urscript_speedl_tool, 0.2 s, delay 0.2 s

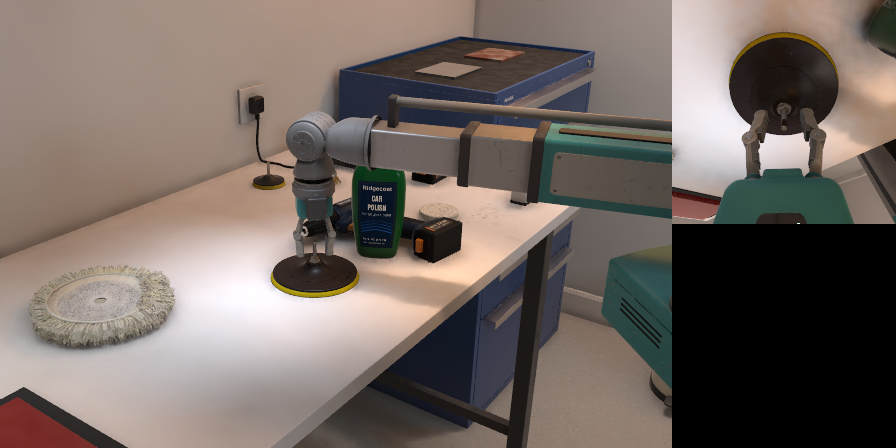R -35 536 1145, 1 100 0, 99 0 15, 36. Camera 1388, 0 39 92, 100 0 0

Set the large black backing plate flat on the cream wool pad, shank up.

speedl(in_tool([0.000, 0.000, 0.000, 0.00, 0.00, 0.00]), a=5)
rq_move(255)
